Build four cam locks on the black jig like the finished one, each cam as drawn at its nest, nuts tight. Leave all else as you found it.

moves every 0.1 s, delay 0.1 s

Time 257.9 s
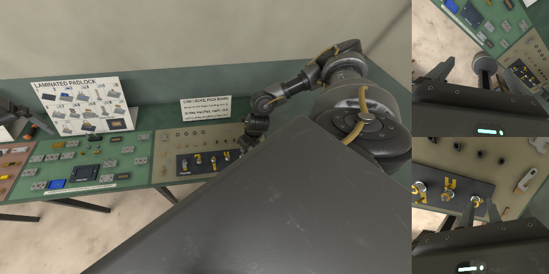C558 R553669346500600500591501542028e603563357 L383587304500600500581500558110e375502244 E464558

R513500535500553499500e509493496
R513500534500554499500e505493498
R513500534500555500500e504494498
R513500534501555500500
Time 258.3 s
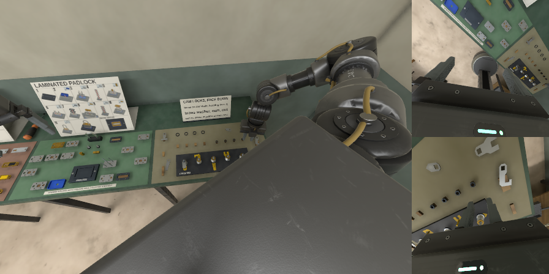C558 R558669359500600499597500476028e606561355 L383587304500600500581500558110e375502244 E464558

R513500534501554500500
R512501532500550500500
R512504530500544500500
R508511522500536500500
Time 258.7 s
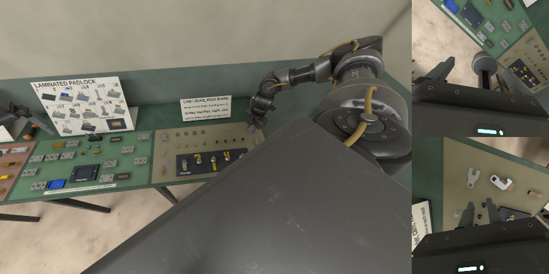C558 R563669374499600500551500414028e607560355 L383586304500600500581500558110e375502244 E464558

R505517513500529500500
R502517506500520499500
R501512502500511499500
R499506500501504500500
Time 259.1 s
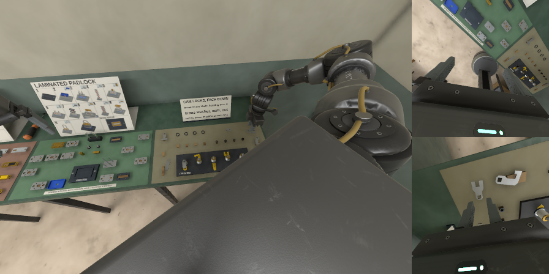C558 R566675380500600500510500400028e604564356 L383587304500600500581500558110e375502244 E464558

hold
R500499499500500500500
hold
R500500500
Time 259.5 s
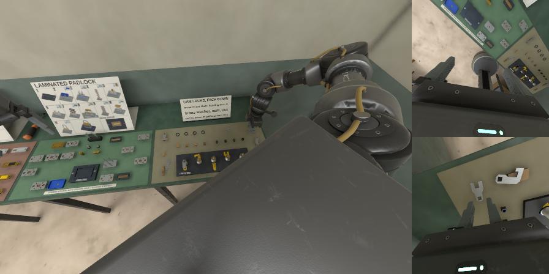C558 R566677380500600500506500400028e603564356 L383586304500600500581500558110e375502244 E464558

hold
R501505501
R501509501500501500500
R501513501500502500500
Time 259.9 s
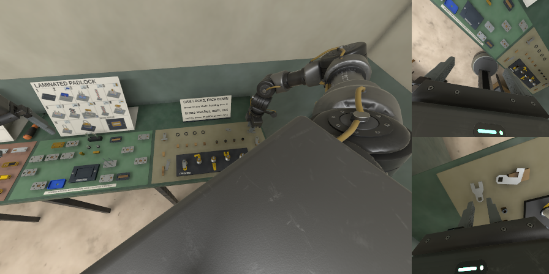C558 R566679381500600500505500400028e603566357 L383587304500600500581500558110e375502244 E464558

R500514501
R500513501
R500510501
R501506500
